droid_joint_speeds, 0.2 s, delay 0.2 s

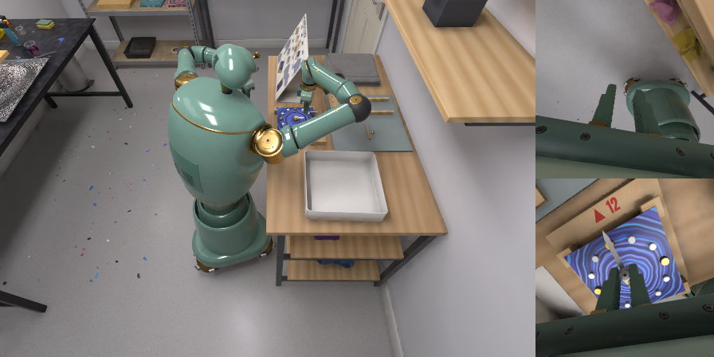R joints 130 35 -101 113 -104 103 105, 474 -125 928, 1 -1 -100, -88 -48 0, 14. L joints 97 61 -85 126 120 -110 -91, 444 251 812, -1 0 -100, -21 -98 0, 25. Torso joints 175. Base. Camera -363 -697 1797, 41 41 -82, 69 -72 -2

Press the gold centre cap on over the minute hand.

[-0.10, -0.13, 0.01, 0.04, -0.05, -0.07, 0.19, 1.00, 0.00, 0.00, 0.00, 0.00, 0.00, 0.00, 0.00, 0.77, 0.000, 0.000, 0.000, 0.00]
